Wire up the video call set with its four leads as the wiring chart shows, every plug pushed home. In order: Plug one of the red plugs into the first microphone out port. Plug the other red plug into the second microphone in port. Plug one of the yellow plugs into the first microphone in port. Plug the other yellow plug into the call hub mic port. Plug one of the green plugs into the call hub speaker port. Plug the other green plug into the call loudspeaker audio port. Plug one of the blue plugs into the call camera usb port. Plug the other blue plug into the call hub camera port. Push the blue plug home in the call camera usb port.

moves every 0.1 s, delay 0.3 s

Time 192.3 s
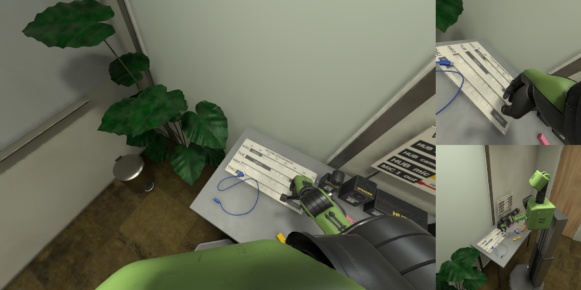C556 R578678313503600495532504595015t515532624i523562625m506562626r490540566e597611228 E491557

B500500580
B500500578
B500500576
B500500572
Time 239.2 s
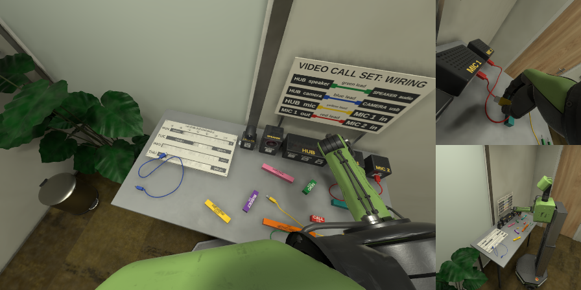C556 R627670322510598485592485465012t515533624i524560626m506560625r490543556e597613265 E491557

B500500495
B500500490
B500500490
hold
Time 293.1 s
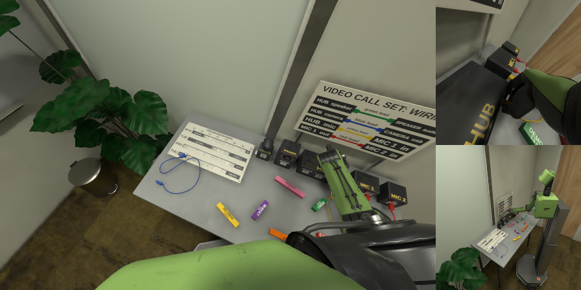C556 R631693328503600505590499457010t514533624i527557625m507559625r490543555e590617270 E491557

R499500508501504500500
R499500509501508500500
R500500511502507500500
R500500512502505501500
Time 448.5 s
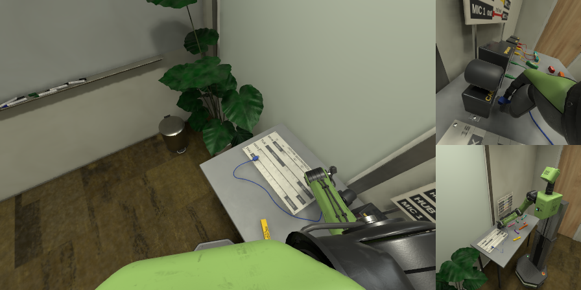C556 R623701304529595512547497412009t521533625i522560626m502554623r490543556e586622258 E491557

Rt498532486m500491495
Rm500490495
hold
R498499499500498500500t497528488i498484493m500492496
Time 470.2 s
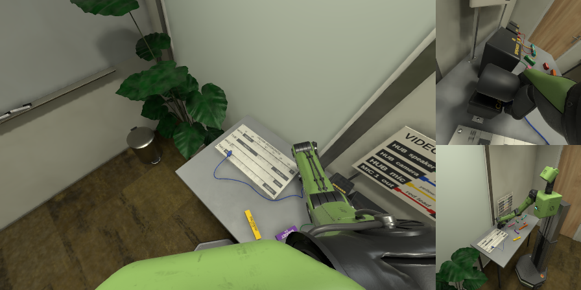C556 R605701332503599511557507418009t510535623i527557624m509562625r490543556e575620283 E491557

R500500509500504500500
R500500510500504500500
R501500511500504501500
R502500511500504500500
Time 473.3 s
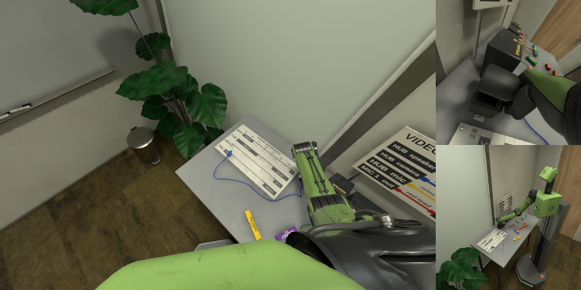C556 R604700332502599512560508421011t509534623i522559625m504560625r490543556e575621280 E491557

hold
R497499502501497501500t509539479i502478491m500481490
R497499500501495501500
R496499499501496501500
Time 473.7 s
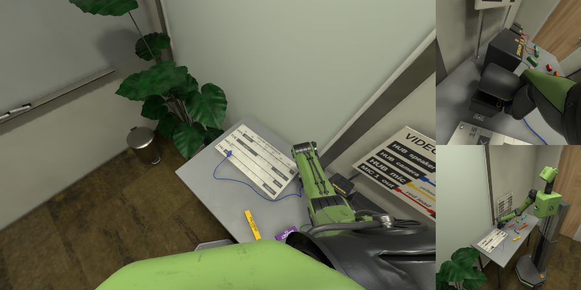C556 R604700332502599512561509421011t509534623i518559624m505560625r490543556e575621280 E491557

R496500500501497501500t507538479i498480491m495480489
hold
hold
R495499500500499500500
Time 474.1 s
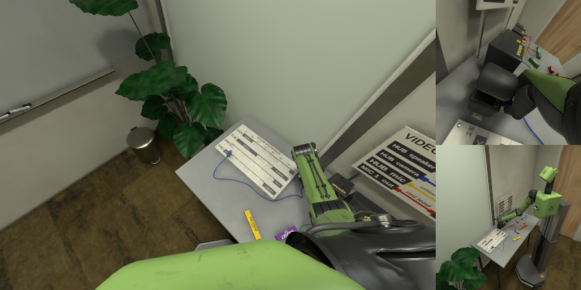C556 R604700331501599513565509424010t510534623i522559625m510560625r490543556e575622277 E491557

hold
hold
R496500502t504530487i500483493m498485493
R497500503t501511497i501494498m499495498
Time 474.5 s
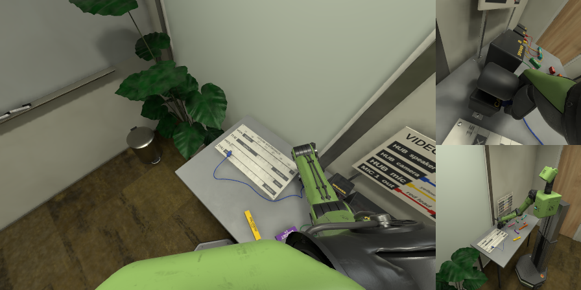C556 R604700331501599513565510425010t509534623i520559625m508560625r490543556e575622276 E491557

Rt500499500i500501500m500501500
Rt500498500i499502500m500502500
Rt500497500i498503500m500503500
R498500501t500496500i499503500m500503500
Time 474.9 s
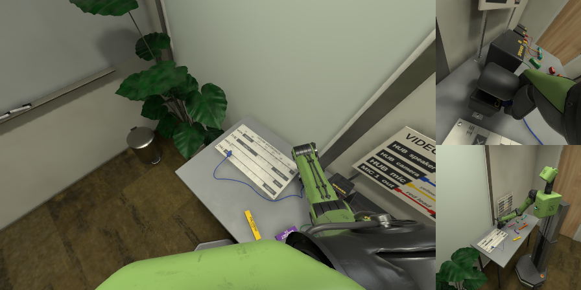C556 R604700331501599513565509425013t509533623i521560625m508562625r490543556e576622277 E491557

R497496499t503494501i501506500m500504500r500498504
R495490496t504495501i502505500m499503500r500497506
R491481492500499498500t505497501i502502500r500497507
R487474487499499498500r500499506
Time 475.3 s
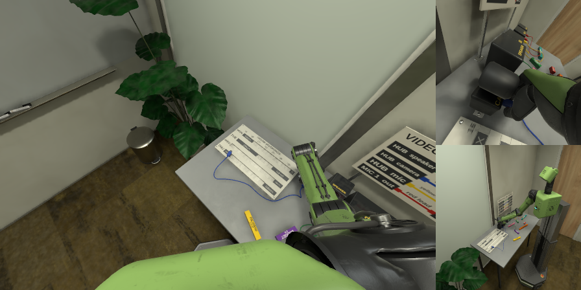C556 R603699331501599513566510425022t510529623i520565626m508566626r490543557e576622276 E491557

R482475482499500498500t502500500i502499500
R479481479
R482489483500500500500
R488494490r500500501
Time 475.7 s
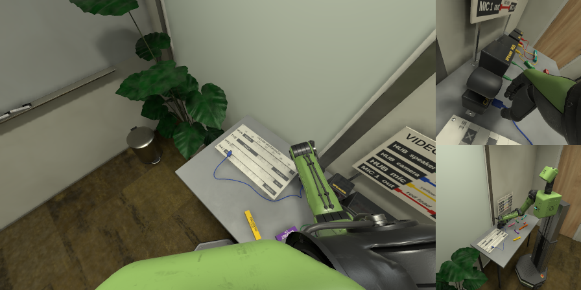C556 R598690326503599513567507426027t514526624i522567626m507568626r490540565e578624267 E491557

R495498496
hold
hold
R499500500
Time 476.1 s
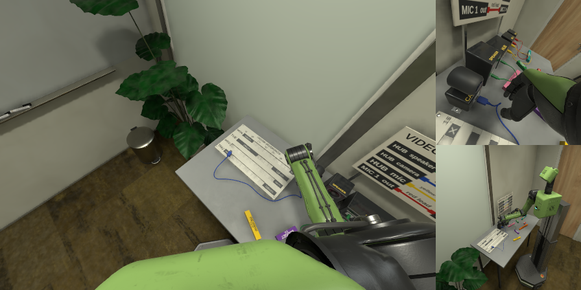C556 R593686321503599513567508426026t515526624i523567626m507568626r490540566e578625262 E491557

hold
hold
hold
hold
B500500504
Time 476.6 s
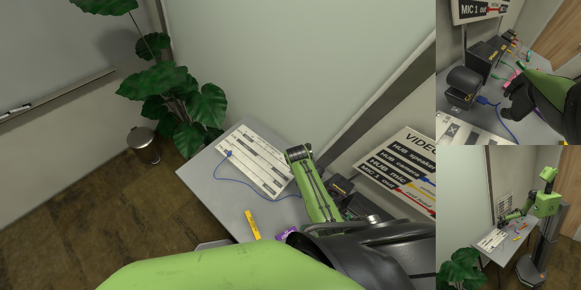C556 R593686321503599513567507426026t515526624i523567626m507568626r490540566e577626262 E491557

B500500517
B500500533
R499500501 B500500541
B500500535
B500500518
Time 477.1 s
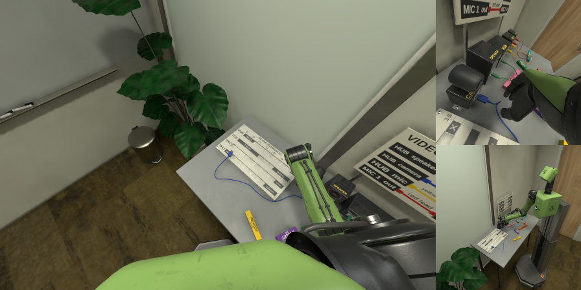C556 R593686321503599513567508426026t515526624i523567626m507568626r490540566e576626263 E491557

hold
hold
hold
hold
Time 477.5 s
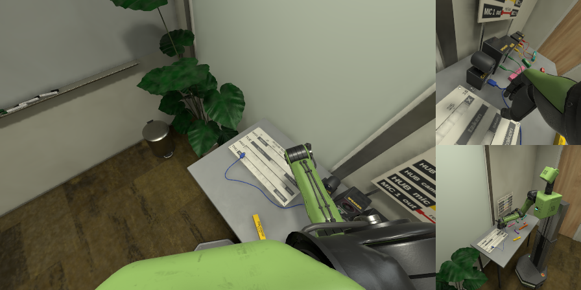C557 R593686321503599513566507426026t515526624i523567626m507568626r490540566e578625261 E491557

hold
R510501493498502497500t500502500i500499500m500498500
R520503484497504495500t501504499i500497499m500497499r500500499
R524507481496505494500t500501500i500499500m500498500r500501500
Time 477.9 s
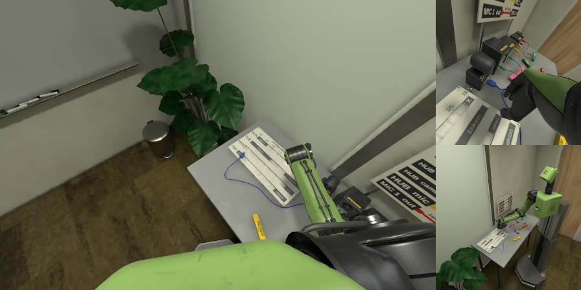C556 R593686321503599513567507426026t515526624i523567626m507568626r490540566e577626262 E491557

R522510483497504495500r500501500
R517509488498503496500r500500501
R510506492
R504502496500501499500
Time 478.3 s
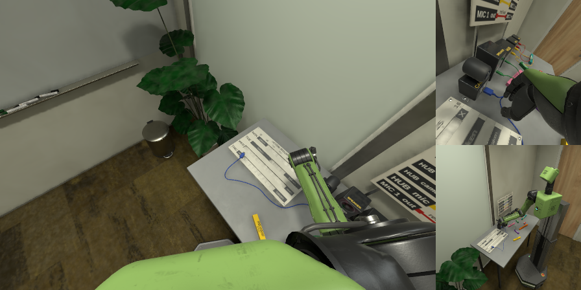C556 R601689315510599508562500422022t515528624i524565625m507566625r490540566e581624260 E491557

R501500498
hold
R500500500
hold
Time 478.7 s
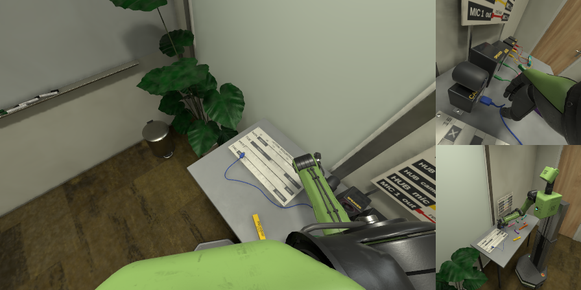C556 R605691312514599507560497420023t515528624i524566626m507566626r490540567e582624259 E491557

hold
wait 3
R508506506
R516513511
R517517511500500501500
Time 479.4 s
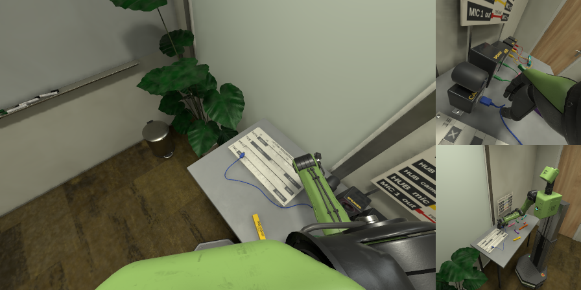C556 R605691312514599507560497420023t515528624i524566626m507566626r490540567e582624259 E491557

R512517509501500501500
R508514506501500501500
R504510503501500501500
R502506501
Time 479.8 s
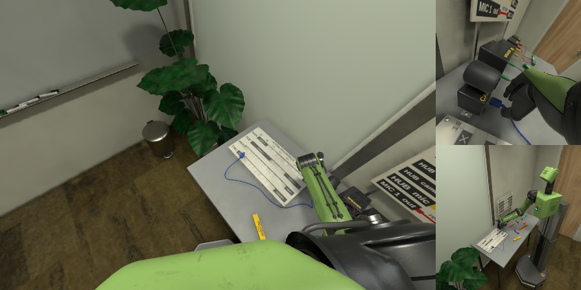C556 R611698316512599507560498420023t515528624i524566626m507566626r490540567e581623266 E491557

hold
hold
R500500500
hold
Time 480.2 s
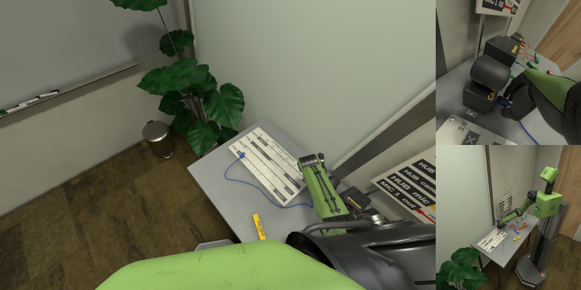C556 R613701317511599508560500420023t515528624i524566626m507566626r490540567e581623268 E491557

hold
Rt500504500i500495500m500495500
Rt500505500m500494500
Ri500494500m500494500
Rt500504500i500494500m500494500
Rt501500500i500498500m500499500
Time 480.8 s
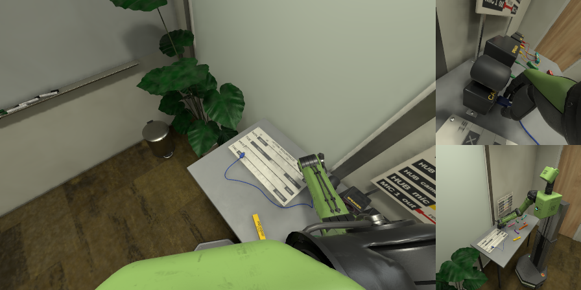C556 R613701317511599508560500420017t515530624i524562626m507562626r490540567e581623268 E491557

Rt501508498i499496499m499496498r500500498
Rt501517495i499493497m499493496r500500497
Rt502522492i498490496m499490495
Rr500500497
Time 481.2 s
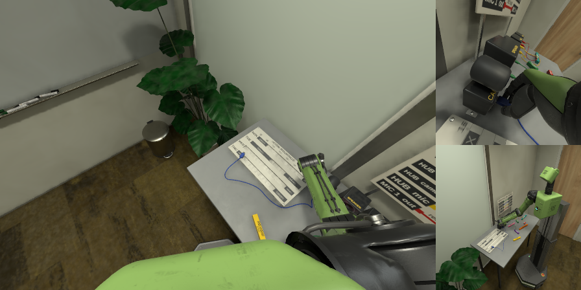C556 R613701317511599508560500420014t515531625i524560626m506559626r490540566e581623268 E491557

Rt502520493i498487496m500491496r500500497
hold
Rr500500497
Rm499490496
